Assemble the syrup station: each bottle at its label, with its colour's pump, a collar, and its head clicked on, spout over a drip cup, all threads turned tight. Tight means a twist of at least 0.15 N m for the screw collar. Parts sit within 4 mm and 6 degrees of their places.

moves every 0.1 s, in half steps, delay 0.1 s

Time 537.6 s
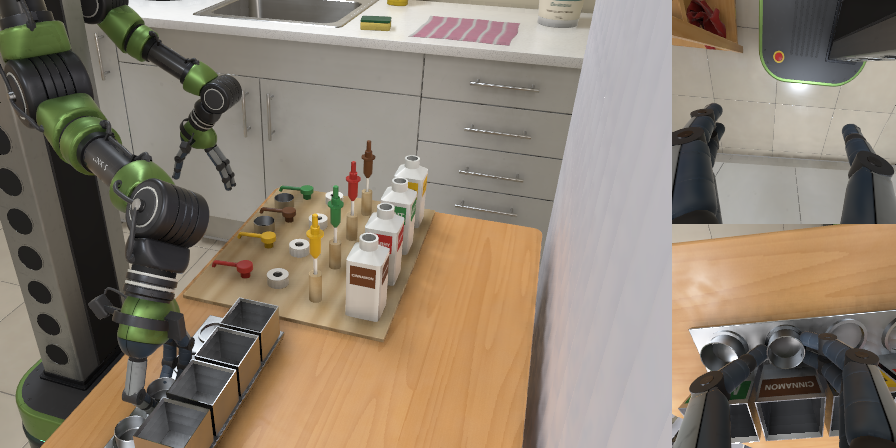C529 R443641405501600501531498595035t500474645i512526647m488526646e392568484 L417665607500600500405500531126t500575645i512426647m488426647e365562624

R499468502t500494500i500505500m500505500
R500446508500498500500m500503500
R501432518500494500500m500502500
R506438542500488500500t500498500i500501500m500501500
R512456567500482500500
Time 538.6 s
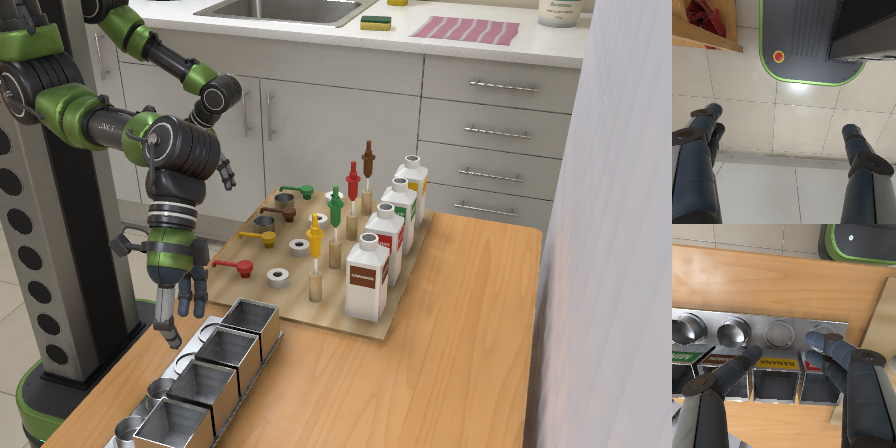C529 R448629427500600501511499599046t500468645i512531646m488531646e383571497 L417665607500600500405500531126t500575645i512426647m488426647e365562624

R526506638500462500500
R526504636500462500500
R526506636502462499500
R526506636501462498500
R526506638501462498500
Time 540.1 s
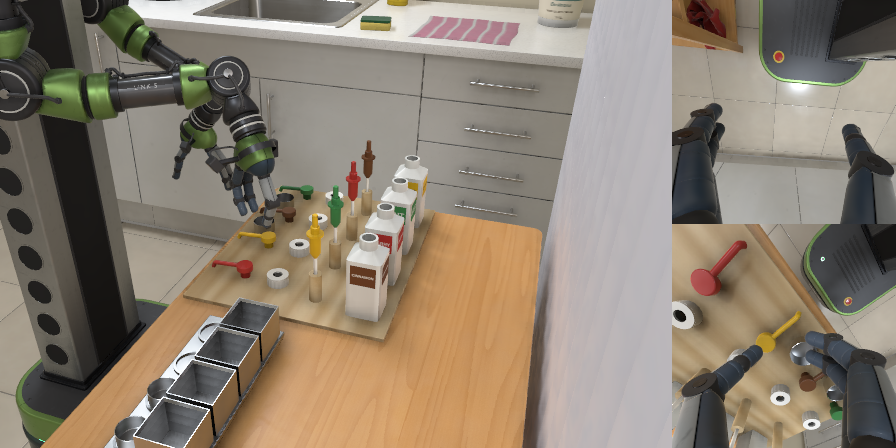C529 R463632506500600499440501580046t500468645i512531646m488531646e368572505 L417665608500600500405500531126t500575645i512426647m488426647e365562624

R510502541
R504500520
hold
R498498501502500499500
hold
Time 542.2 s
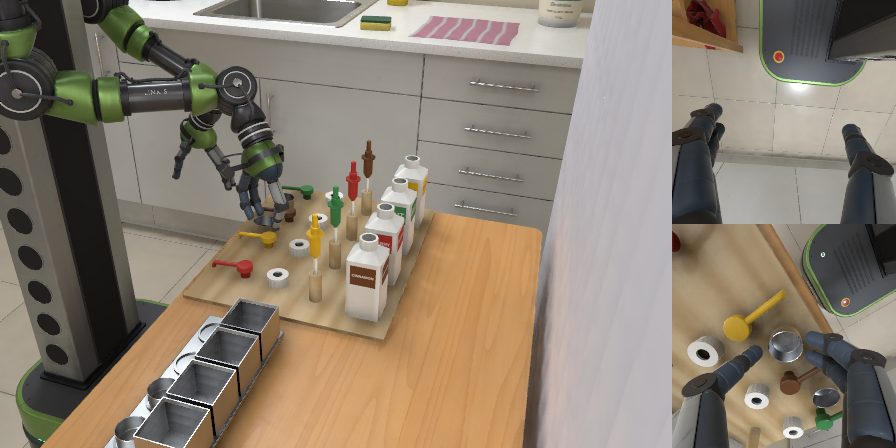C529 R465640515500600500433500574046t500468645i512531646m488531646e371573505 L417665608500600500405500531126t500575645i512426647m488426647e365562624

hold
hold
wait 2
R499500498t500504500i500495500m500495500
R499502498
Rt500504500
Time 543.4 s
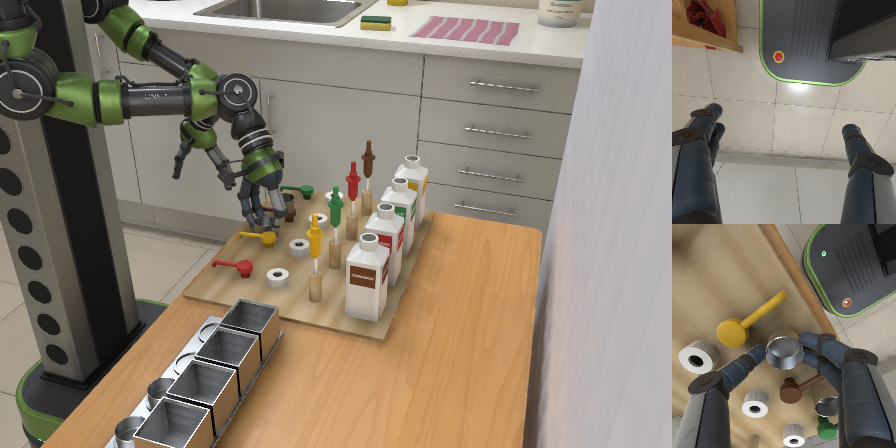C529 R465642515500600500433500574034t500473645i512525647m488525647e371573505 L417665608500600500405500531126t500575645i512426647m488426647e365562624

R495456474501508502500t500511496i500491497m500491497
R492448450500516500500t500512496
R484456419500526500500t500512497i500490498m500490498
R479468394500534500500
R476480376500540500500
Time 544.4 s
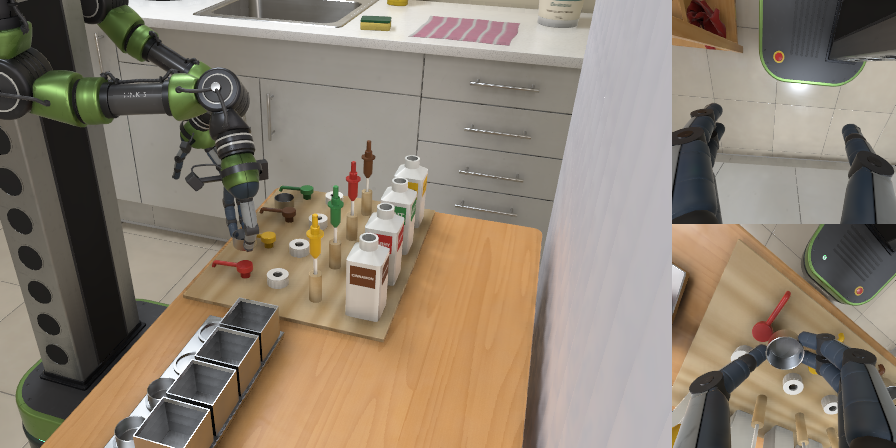C529 R460632483500600502464499593031t500475645i512524646m488524646e367572506 L417665608500600500405500531126t500575645i512426647m488426647e365562624

R474490362498544501500
R476488361498544501500
R474488362498546501500
R476488361498546501500
R474490362498544501500
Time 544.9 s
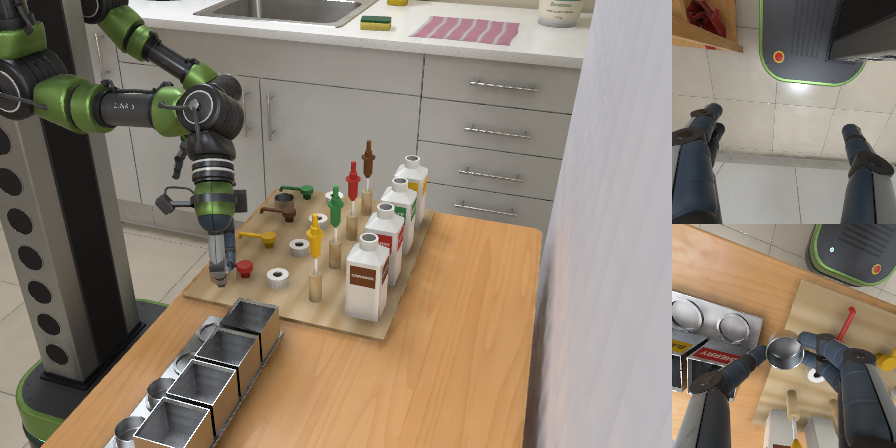C529 R455630458500600502490498600031t500475645i512524646m488524646e374573505 L417665608500600500405500531126t500575645i512426647m488426647e365562624

R474490364499544502500
R478490375499540502500
R480492391498536501500
R484508419498526501500
R489524447498518501500
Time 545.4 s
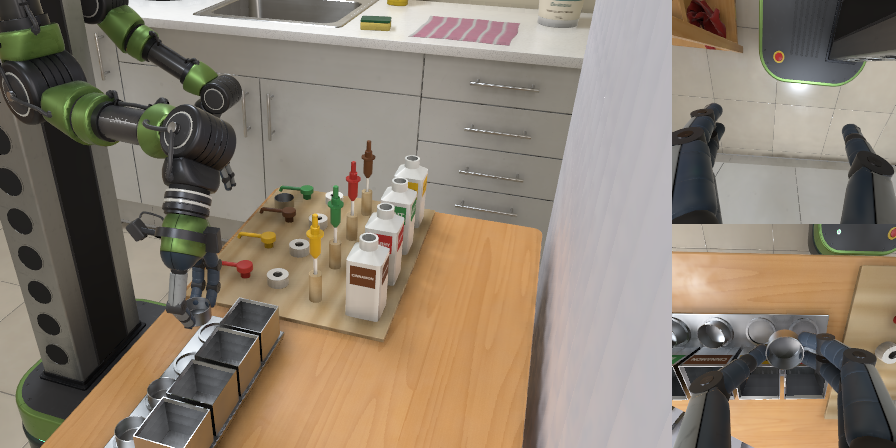C529 R450628429500600502523498597031t500475645i512524646m488524646e384571497 L417665607500600500405500531126t500575645i512426647m488426647e365562624

R493534471
R495538485
R498526492500502500500
hold
R500504500
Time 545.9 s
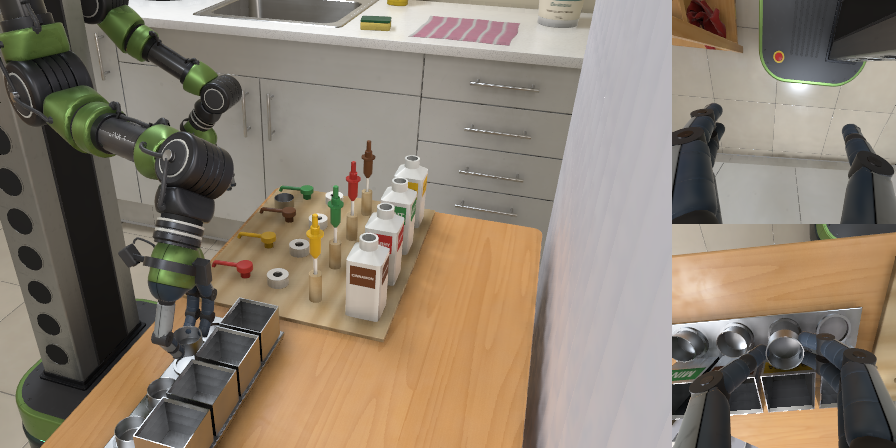C529 R448634422500600502531498595031t500475645i512524646m488524646e388570493 L417665607500600500405500531126t500575645i512426647m488426647e365562624

hold
hold
hold
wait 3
R499506502
R499516502
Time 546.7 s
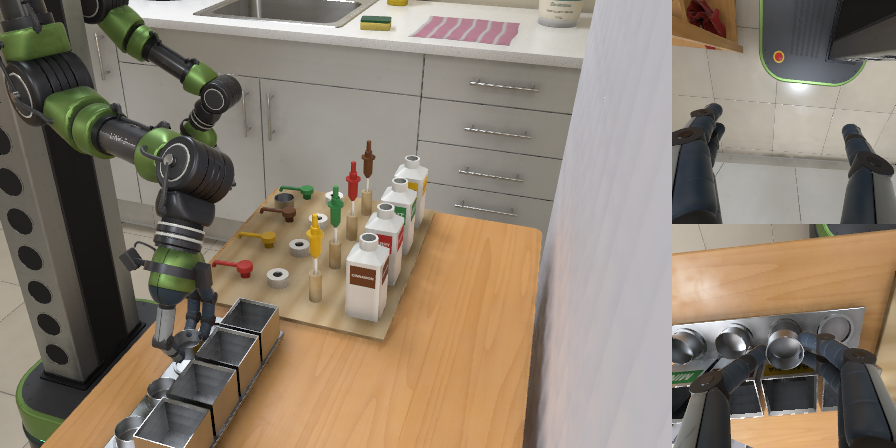C529 R449635422500600502531498595031t500475645i512524646m488524646e388570492 L417665607500600500405500531126t500575645i512426647m488426647e365562624

R497526505
R497530503
R499530502
R499526502
hold
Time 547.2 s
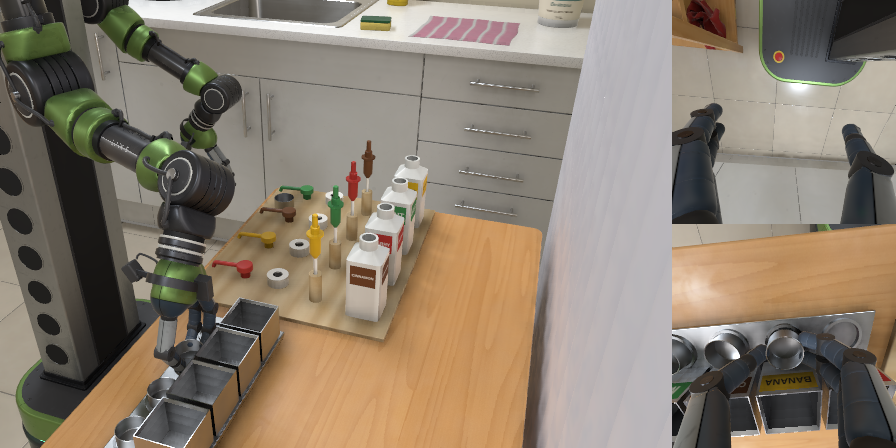C529 R449640422500600502531498595031t500475645i512524646m488524646e388570492 L417665607500600500405500531126t500575645i512426647m488426647e365562624

hold
hold
R498502501
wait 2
R500500500t500506499i500495499m500495499
Rt500499500i500499500m500499500
Rt500499500i500502500m500502500
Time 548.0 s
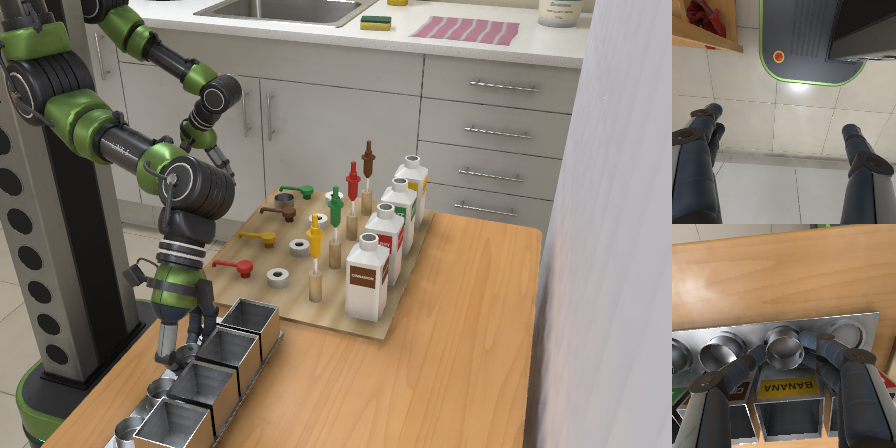C529 R449641422500600502531498595032t500474645i512524647m488524646e389570492 L417665608500600500405500531126t500575645i512426647m488426647e365562624

R498496501t500498500i500503500m500503500
R499484502t500497500i500505500m500505500
R499468504t500495500i500507500m500507500
R501444510498498501500
R502432520498494501500i500503500
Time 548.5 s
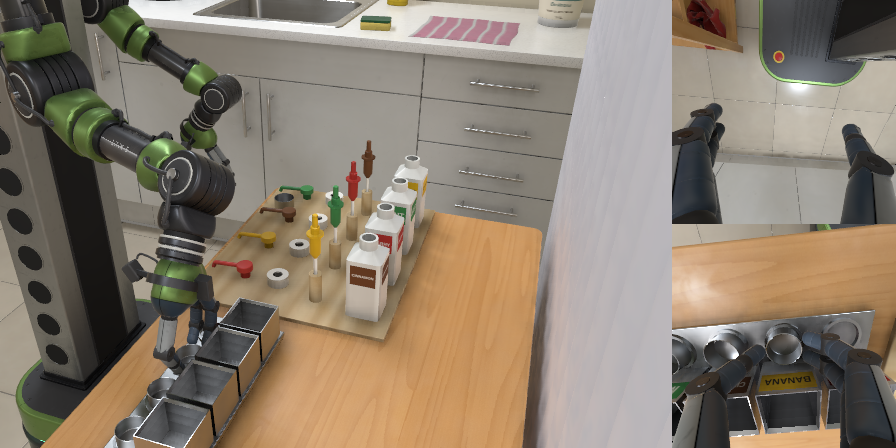C529 R449639422500600502531498595043t500469645i512529647m488529647e388570492 L417665607500600500405500531126t500575645i512426647m488426647e365562624

R508438548500488500500m500501500
R514456575500482500500
R521478606500474500500
R525492626500468500500
R526500638500464500500
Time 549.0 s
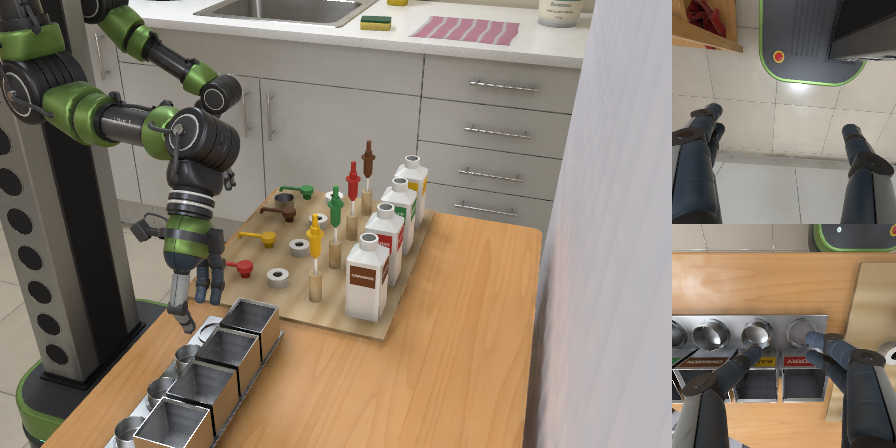C529 R451629435500600501520499598046t500468645i512531647m488531647e384572498 L417665607500600500405500531126t500575645i512426647m488426647e365562624

R525504643500464500500
R528504644501464498500
R528506644501462498500
R528506644502462499500
R528506644502462499500
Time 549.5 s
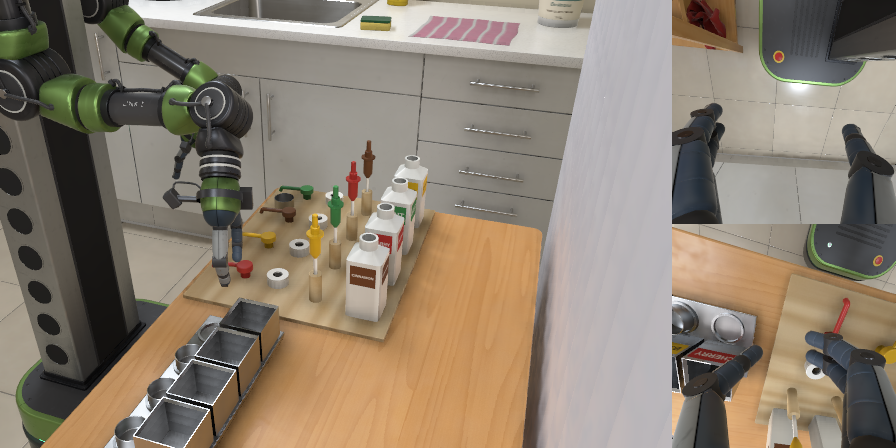C529 R457630463500600500494500600046t500468645i512531647m488531647e374573505 L417665608500600500405500531126t500575645i512426647m488426647e365562624

R528506646502464499500
R528506646502464499500
R528504646502464499500
R528504644502462499500
R530504643502462499500
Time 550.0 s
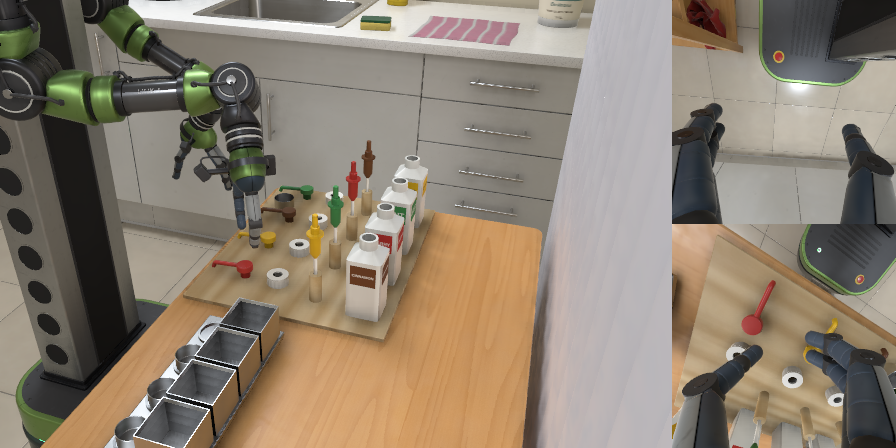C529 R463631493500600500469500595047t500468645i512531647m488531647e371573506 L417665608500600500405500531126t500575645i512426647m488426647e365562624

R530506645502462499500
R528506646502464499500
R528506646502464499500
R527506640502464499500
R526504630502466499500
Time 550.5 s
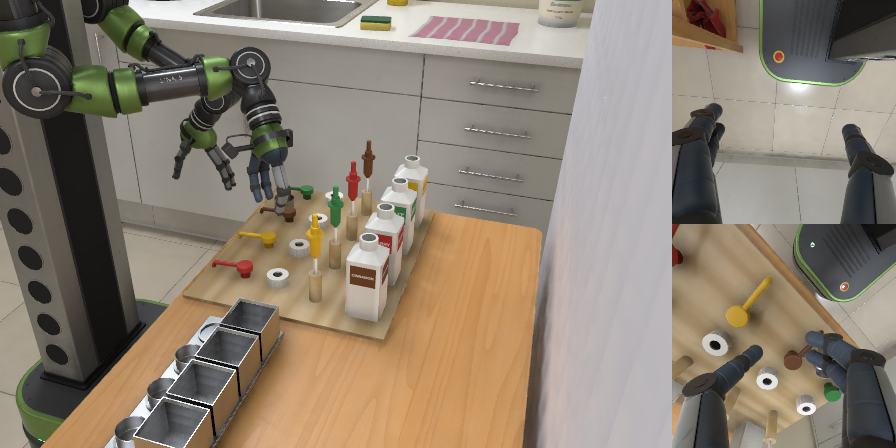C529 R469632521500600499446501584046t500468645i512531647m488531647e377572507 L417665608500600500405500531126t500575645i512426647m488426647e365562624

R520504604502474499500
R516502575502480499500
R509500543
hold
hold
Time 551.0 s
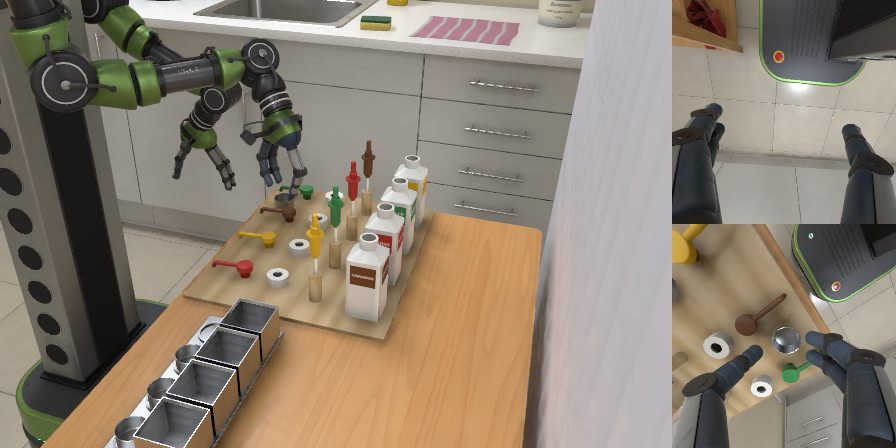C529 R473633539500600500433500575046t500468645i512531647m488531647e384572512 L417665608500600500405500531126t500575645i512426647m488426647e365562624

hold
hold
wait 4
R500508500
R500518500
R500532500
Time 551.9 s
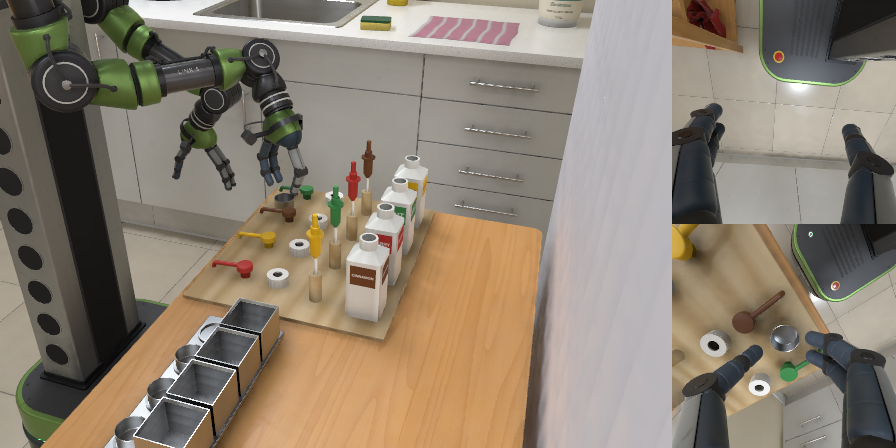C529 R473634539500600500433500574046t500468645i512531647m488531647e385571512 L417665608500600500405500531126t500575645i512426647m488426647e365562624

R498542501
R498540501
R498534499
hold
R499510498
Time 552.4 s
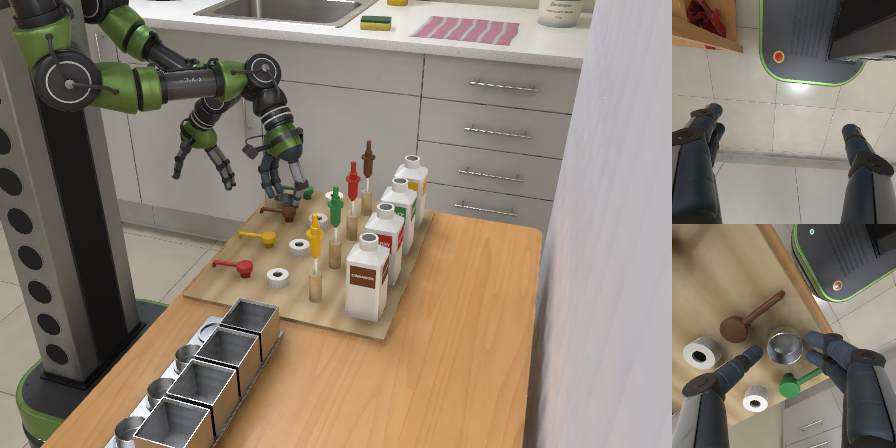C529 R473640539500600500433500574046t500468645i512531647m488531647e386571513 L417665608500600500405500531126t500575645i512426647m488426647e365562624

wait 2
R498500501
hold
Rt500505500i500495500m500495500
R498502499
Ri500495500m500495500
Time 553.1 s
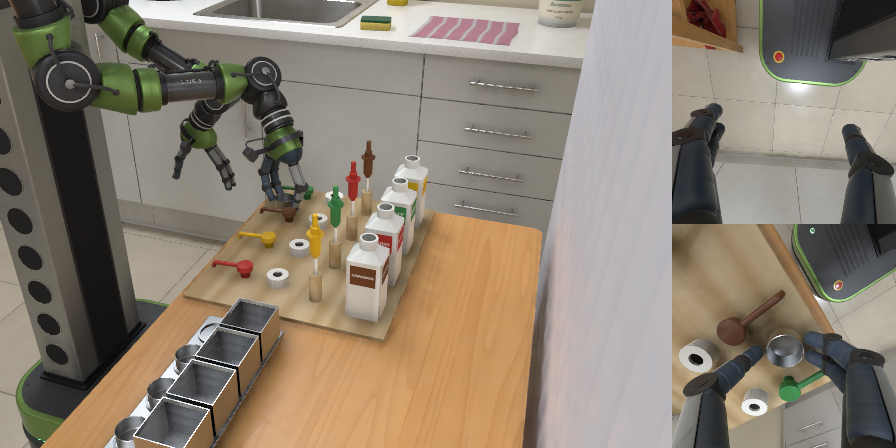C529 R473642539500600500433500574045t500468645i512531647m488531647e386571513 L417665608500600500405500531126t500575645i512426647m488426647e365562624

Rt500505500i500495500m500495500
R500500500t500501500i500499500m500499500
Rt500504499i500497499m500497499
R499492498t500509497i500493498m500494498
R499478496t500513496i500490497m500490497
R495460483500506500500m500491498
